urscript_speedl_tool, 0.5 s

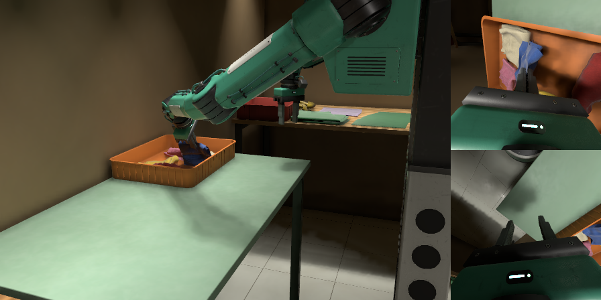R 230 311 1598, -1 100 -1, -84 -1 -54, 54. L -119 388 1558, 22 78 58, -29 62 -73, 3. Base. Camera 489, 0 26 97, 100 1 0

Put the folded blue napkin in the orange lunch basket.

speedl(in_tool([0.000, 0.000, 0.000, 0.00, 0.00, 0.00]), a=5) # right
rq_move(131) # right
speedl(in_tool([0.000, 0.059, -0.007, -0.05, 0.01, -0.01]), a=5) # left
rq_move(247) # left
set_base([0.000, 0.000, 0.000])
